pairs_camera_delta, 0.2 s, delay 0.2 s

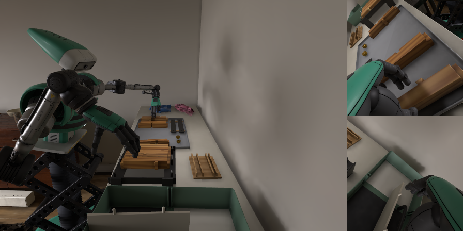R -164 97 584, -1 95 30, 100 0 3, 96, tips 15 -12 123, 21 106 124, 4 106 125, -13 107 122, -28 104 102. L -158 -5 1692, 1 96 30, -2 -30 95, 41, tips 15 -19 125, 24 -74 125, 6 -75 125, -10 -40 66, -21 -39 60. Base. Camera 566, 0 -95 -30

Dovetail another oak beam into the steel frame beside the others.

R: position x=+0 y=+0 z=+0 thumb thumb_x=+0 thumb_y=+0 thumb_z=+0 index index_x=+0 index_y=+0 index_z=+0 ring ring_x=+0 ring_y=+0 ring_z=+0 | L: position x=+0 y=+14 z=+5 rotation rx=+0.1 ry=+0.0 rz=+0.0 grip=-1 thumb thumb_x=+0 thumb_y=+0 thumb_z=+0 index index_x=+0 index_y=+0 index_z=+0 middle middle_x=+0 middle_y=+0 middle_z=+0 ring ring_x=+0 ring_y=+0 ring_z=+0 little little_x=+0 little_y=-1 little_z=+0 | base forward=+0 left=+0 turn_left=+0.0
